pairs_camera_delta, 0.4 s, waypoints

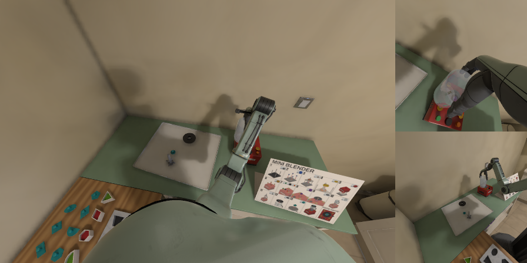R 295 -40 805, 0 68 73, 30 -70 65, 104, tips 19 -7 149, 31 118 150, 8 115 150, -13 52 68. Base. Head -29 49. Camera 893, 0 -65 -76

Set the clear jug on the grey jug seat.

position x=+68 y=-1 z=+3 rotation rx=+0.3 ry=+2.5 rz=+2.2 grip=-16 thumb thumb_x=+1 thumb_y=+18 thumb_z=+3 index index_x=+0 index_y=-5 index_z=+1 middle middle_x=+0 middle_y=-16 middle_z=-1 ring ring_x=+0 ring_y=+0 ring_z=+0 | base forward=+0 left=+0 turn_left=+0.0
